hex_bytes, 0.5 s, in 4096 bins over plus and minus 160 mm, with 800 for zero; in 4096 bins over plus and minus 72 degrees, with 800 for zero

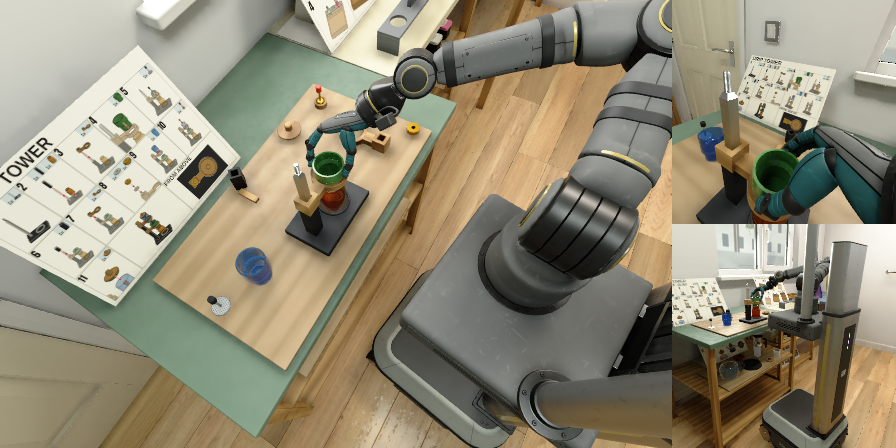R -57 567 393, -25 81 -53, -91 -1 42, 53, tips 13 5 104, 18 71 105, 4 71 105. Base. Camera 1486, -7 90 43, 100 8 0

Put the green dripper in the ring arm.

7D380C6E88008008001CF8007768008008868007F789F7FC800800800
